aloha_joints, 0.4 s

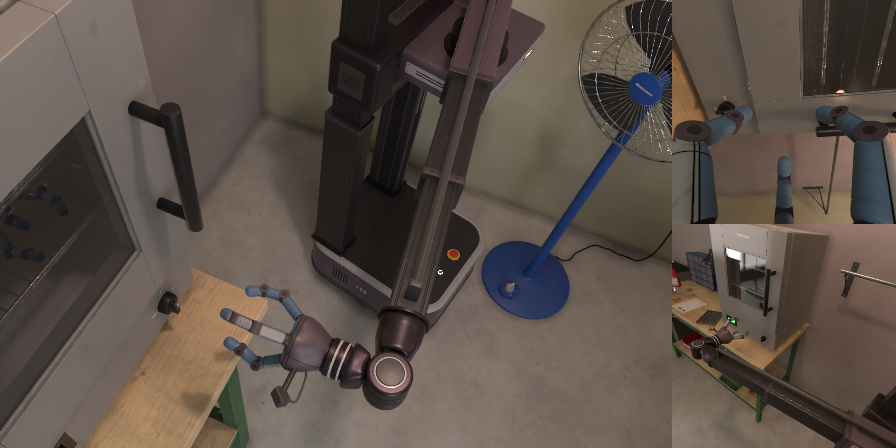R joints 71 253 253 91 96 -55, 117 -952 1261, -97 -23 -2, -14 55 82, 81, tips 0 -49 147, 42 24 147, -42 24 147. Torso joints 785. Camera 425 -1223 2117, -28 49 -83, 80 59 7
[1.241, 0.253, 0.253, 1.588, 1.670, -0.962, 0.57, 0.000, -0.049, 0.147, 0.042, 0.024, 0.147, -0.042, 0.024, 0.147, 0.785]

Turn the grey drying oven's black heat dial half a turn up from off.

[1.240, 0.253, 0.253, 1.587, 1.671, -0.962, 0.57, 0.000, -0.048, 0.147, 0.042, 0.025, 0.147, -0.042, 0.025, 0.147, 0.737]
